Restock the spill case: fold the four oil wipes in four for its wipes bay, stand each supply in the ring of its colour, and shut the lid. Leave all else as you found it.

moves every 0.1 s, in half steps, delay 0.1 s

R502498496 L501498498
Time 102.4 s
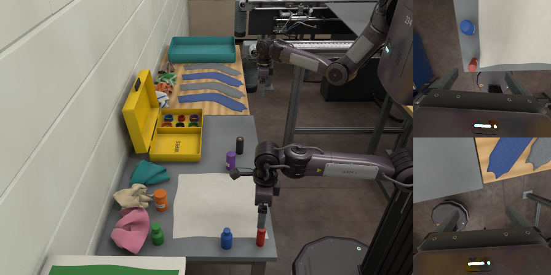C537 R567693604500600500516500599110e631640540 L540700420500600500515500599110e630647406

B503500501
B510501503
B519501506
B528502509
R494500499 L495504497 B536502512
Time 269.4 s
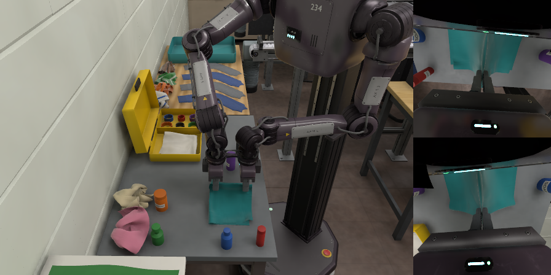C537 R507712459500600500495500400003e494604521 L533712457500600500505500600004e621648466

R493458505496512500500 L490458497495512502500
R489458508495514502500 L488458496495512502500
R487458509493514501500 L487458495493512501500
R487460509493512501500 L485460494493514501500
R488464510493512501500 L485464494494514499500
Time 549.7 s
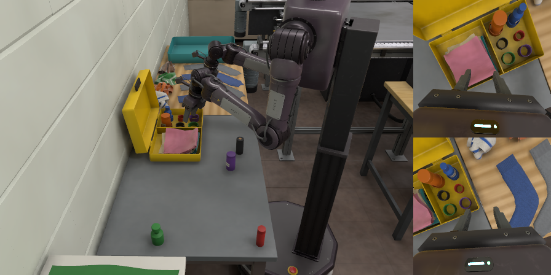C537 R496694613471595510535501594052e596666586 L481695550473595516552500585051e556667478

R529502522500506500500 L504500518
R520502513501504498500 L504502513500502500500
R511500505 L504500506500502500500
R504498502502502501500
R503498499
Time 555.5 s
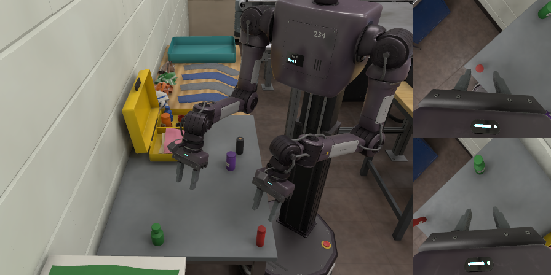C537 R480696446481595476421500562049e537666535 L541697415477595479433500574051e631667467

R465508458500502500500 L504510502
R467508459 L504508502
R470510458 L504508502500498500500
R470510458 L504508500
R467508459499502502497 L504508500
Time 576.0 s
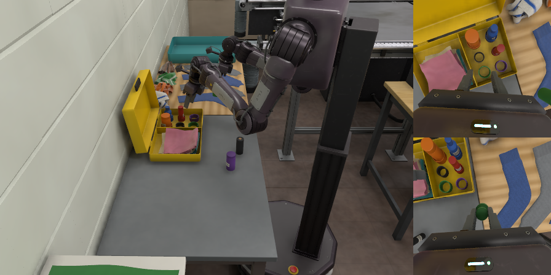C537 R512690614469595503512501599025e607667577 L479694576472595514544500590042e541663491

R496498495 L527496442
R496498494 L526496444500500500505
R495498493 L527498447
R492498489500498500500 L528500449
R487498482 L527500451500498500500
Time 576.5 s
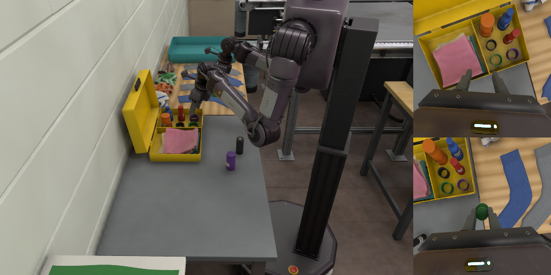C537 R510690613469595503512501599025e606667577 L487693559472595514544500590047e550666478

R481500477 L529500452500498500503
R476500472502498501500 L532500451
R474500467 L532502451498498499500
R472500463500498500500 L532502451
R469500459 L532502451500498500503
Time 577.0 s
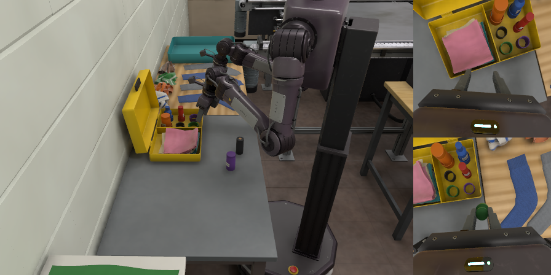C537 R504690606469595503511500599025e604667581 L495693545472595514543500590050e559666465

R469500459500498500500 L534502452
R469500459 L534500452
R473500461499498502500 L535500453500498500500
R473500464 L535502453500498500503
R477500466500498500500 L534504455
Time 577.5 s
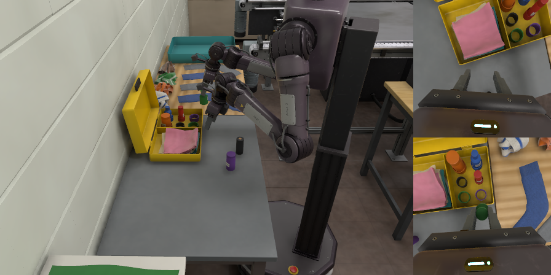C537 R495691595469595503509500600025e598666584 L504694532472595514542499591053e570661452

R480502469 L536502456498498499500
R481504472500496500500 L541502451
R482508473 L543504448500498500500
R489504481 L532502465e528466463
L514500487e516490495
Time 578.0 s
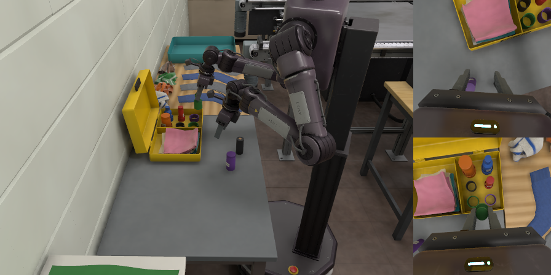C537 R489692587470595502507500600025e593665584 L514695518472595513541499591056e581651437

Le515506514
Le516510522
Le515510523
R503498499 L505500498e512506520
R497504487 L523502478500498500500e514482485
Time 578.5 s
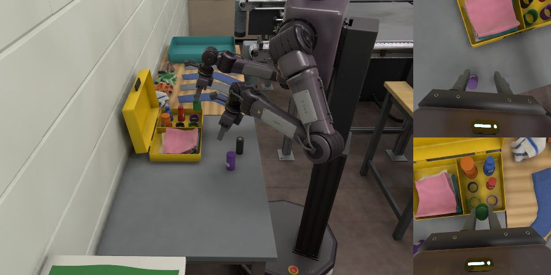C537 R488692586469595502507500600025e592665584 L515695517472595513541500591056e585650438

R489512478500498500500 L540504457e505448437
R489512481 L536504460e491454439
R494508486 L523504476e475480465
R494508490 L519504485500498500500e455494477
R495508493 L520502492502500501500e407492471
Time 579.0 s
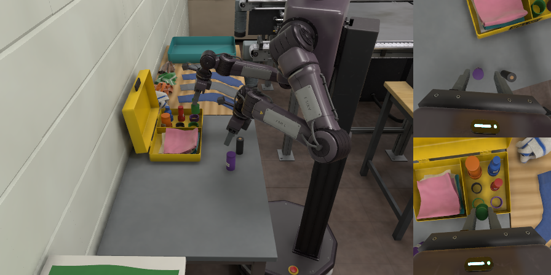C537 R486695582470595502506500600025e590664583 L522696509472595513540500592056e582641427

R496506494499498502500 L518504487500500500500e374482465
L511506483e401482483
R503500499 Le440492499
Le454500506
Le453494505
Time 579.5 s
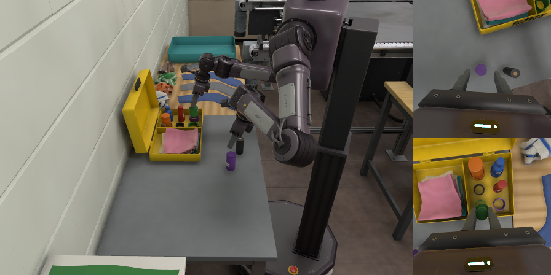C537 R484697580469595501505500600025e590665583 L524697506471595512539500592056e557637419

Le450490506
Le448486505
Le431482507
Le443480507
Le454478506
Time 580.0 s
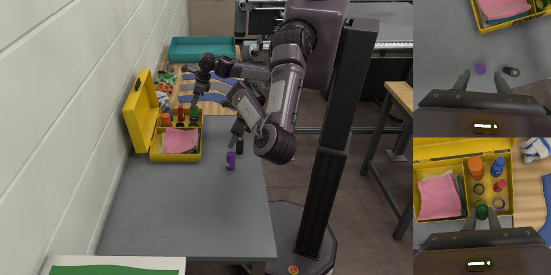C537 R485697580469595501505500600025e590665583 L525697506471595513539500592056e543634420

Le456476507
Le457480509
Le459480510
Le464478509
Le466478510
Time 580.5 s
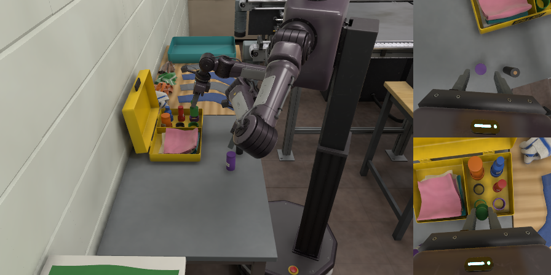C537 R485697580469595501505500600025e590665583 L525697506471595513539500592056e531628422

Le468480510
Le469480511
Le471480512
L502498501500500500503e473480513
R499506497 L507502495e488476501
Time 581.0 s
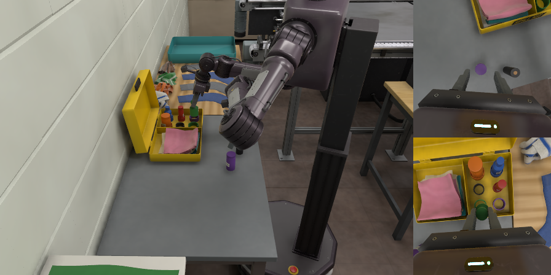C537 R485697580469595501505500600025e590665583 L525697506471595513539500592056e522623424

R496518491 L514510489498498499500e490468488
R496526487500498500500 L514516489e493466487
R498530490 L505520494e499472484
R500532496 L501520498
R501526498 L498516504
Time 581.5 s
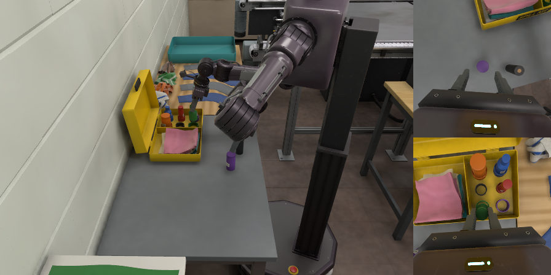C537 R483703578469595501504500600025e590664582 L527701503472595511538500592059e520615422

R502514501 L498510504
L501504503502500501500
hold
R503498499
hold
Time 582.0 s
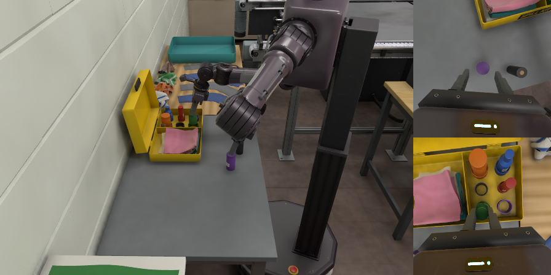C537 R483707578469595501504500600025e590664581 L526703504471595512538500592059e520614421

R501500503
R500502504
R501504503
R500506500
R502508501
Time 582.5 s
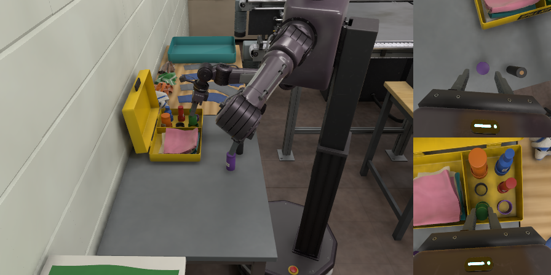C537 R483707578469595501504500600025e590664581 L526703504471595512538500592059e520614421

R502508501
R504508502
R504508502
R502510501
R502510501
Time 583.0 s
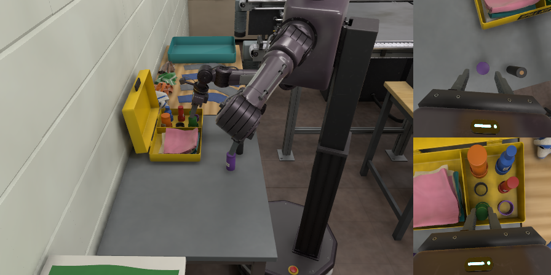C537 R483710578469595501504500600025e590664581 L526703504471595512538500592059e520614421

R502498501
hold
hold
hold
hold
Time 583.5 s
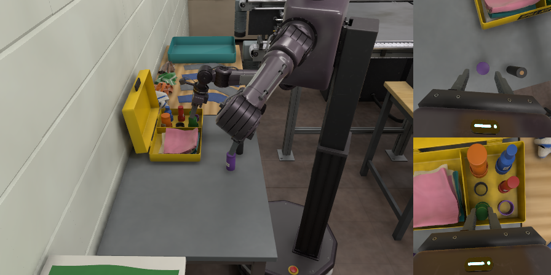C537 R483710578470595501504500600025e590664581 L526703504471595512538500592059e520614421

hold
hold
R502500501502500501500
R502504501
R502508501
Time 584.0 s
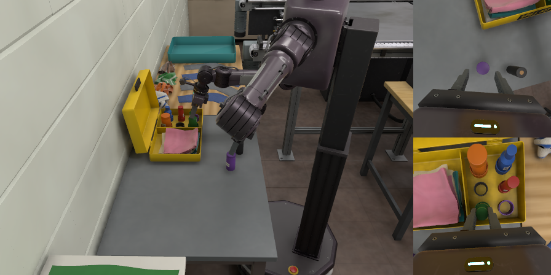C537 R483710578469595502504499600025e590664581 L526703504471595512538500592059e520614421

R502512501
R502498501
hold
hold
hold
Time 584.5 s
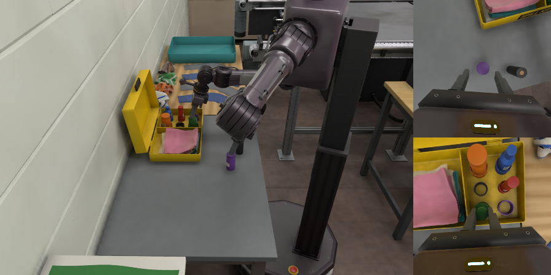C537 R483710578469595502504499600025e590664581 L526703504471595512538500592059e520614421

hold
hold
hold
R504498502497500501500
R506500501
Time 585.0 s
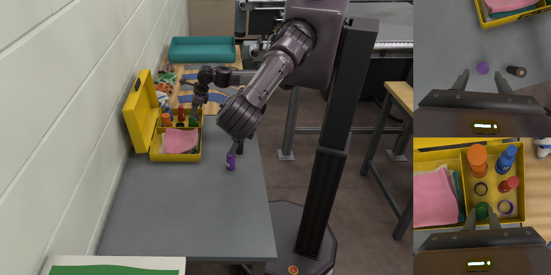C537 R483710578469595502504499600025e590664581 L526703504471595512538500592059e520614421

R506502501
R504506502
R502508501
R503508499
R503506499
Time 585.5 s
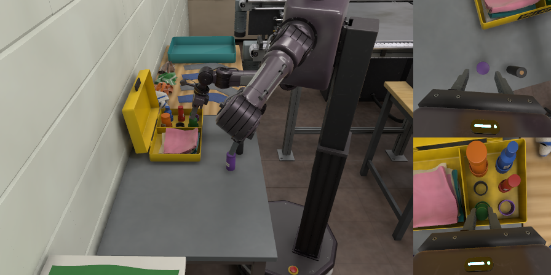C537 R483712578469595501504500600025e591665580 L526703504471595512538500592059e520614421

R504508502
R504508502
R502506501
R502506501
R502504501
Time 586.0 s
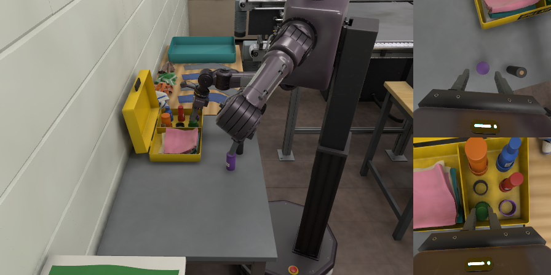C537 R483714578469595501504500600025e591665580 L526703504471595512538500592059e520614421

R502498501
hold
hold
hold
hold
hold
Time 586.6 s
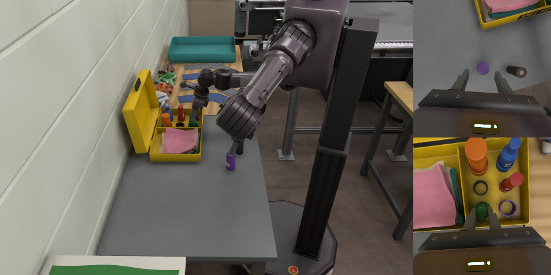C537 R483714578469595501504500600025e591665580 L526703504471595512538500592059e520614421

R504498500500500500510
R504498500500500500503
R502498501500500500514
R502498501
hold
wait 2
